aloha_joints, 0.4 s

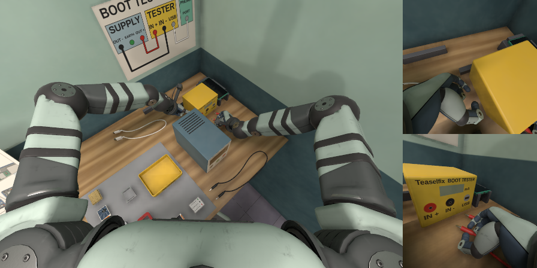R joints 90 20 37 88 -4 34 -3, 583 -59 801, 19 59 -78, 95 -30 1, 6, tips 15 25 90, 15 51 92, 5 37 62, -8 34 55. L joints 94 24 53 80 29 3 37, 598 77 843, 8 -76 -64, -57 -56 60, 15, tips 14 -20 90, 14 -59 92, 5 -37 63, -9 -34 56. Torso joints 755. Base. Head 1 60. Camera 122 2 1471, 50 1 -87, 2 -100 0
[1.646, 0.421, 0.931, 1.401, 0.512, 0.057, 0.639, 0.19, 0.014, -0.020, 0.090, 0.014, -0.059, 0.092, 0.005, -0.037, 0.063, -0.009, -0.034, 0.056, 1.568, 0.351, 0.641, 1.535, -0.068, 0.591, -0.054, 0.07, 0.015, 0.025, 0.090, 0.015, 0.051, 0.092, 0.005, 0.037, 0.062, -0.008, 0.034, 0.055, 0.755, 0.000, 0.000, 0.000, 0.024, 1.047]

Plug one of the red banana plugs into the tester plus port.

[1.646, 0.420, 0.931, 1.401, 0.512, 0.056, 0.639, 0.20, 0.015, -0.020, 0.091, 0.013, -0.059, 0.091, 0.005, -0.037, 0.063, -0.009, -0.034, 0.056, 1.564, 0.352, 0.640, 1.532, -0.072, 0.588, -0.054, 0.00, 0.014, 0.030, 0.090, 0.016, 0.043, 0.091, 0.005, 0.037, 0.062, -0.008, 0.034, 0.056, 0.755, 0.000, 0.000, 0.000, 0.023, 1.045]
